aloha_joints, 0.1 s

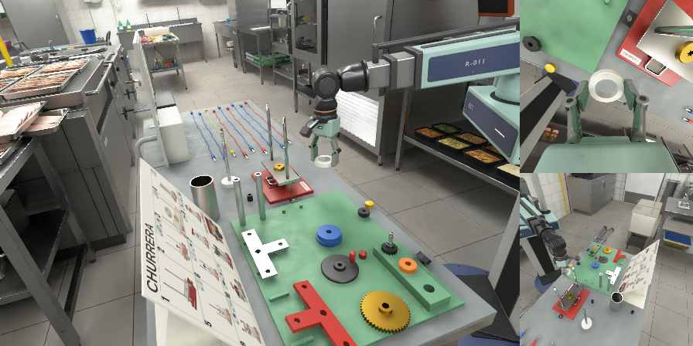R joints -10 85 37 37 1 -85 -51, 574 94 118, 1 1 -100, 88 -48 0, 58. Torso joints 703. Base. Camera 543 965 568, 23 -84 -49, -97 -21 -9
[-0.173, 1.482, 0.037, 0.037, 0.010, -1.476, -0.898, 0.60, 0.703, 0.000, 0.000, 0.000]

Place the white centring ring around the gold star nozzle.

[-0.103, 1.569, 0.050, 0.050, 0.001, -1.567, -0.959, 0.50, 0.703, 0.000, 0.000, 0.000]
